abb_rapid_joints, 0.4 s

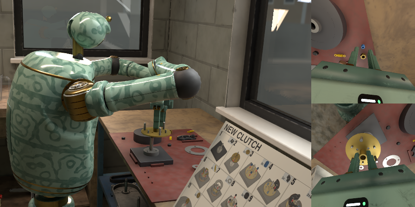R joints 118 29 -93 122 -108 106 -99, 381 -82 153, 0 -1 -100, 38 92 -1, 21. L joints 104 47 -98 101 121 -101 56, 517 238 54, 1 1 -100, 50 87 1, 28. Torso joints 258. Base. Camera -57 -1375 571, 31 92 -24, 95 -30 5
T_ROB_R: MoveAbsJ [117.9,29.4,-92.5,122.1,-107.8,105.9,-99.1], vmax, fine, tool0;
T_ROB_R: g_MoveTo 21.5;
T_ROB_L: MoveAbsJ [103.7,47.1,-97.7,101.1,121.4,-101.3,55.7], vmax, fine, tool0;
T_ROB_L: g_MoveTo 27.7;
Set_torso [257.9];
Set_base [0.0,0.0,0.0];

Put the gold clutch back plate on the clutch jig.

T_ROB_R: MoveAbsJ [116.5,24.9,-92.2,121.1,-108.6,104.8,-95.1], vmax, fine, tool0;
T_ROB_R: g_MoveTo 9.8;
T_ROB_L: MoveAbsJ [103.7,47.1,-97.7,101.2,121.4,-101.3,55.7], vmax, fine, tool0;
Set_base [0.2,0.2,0.0];
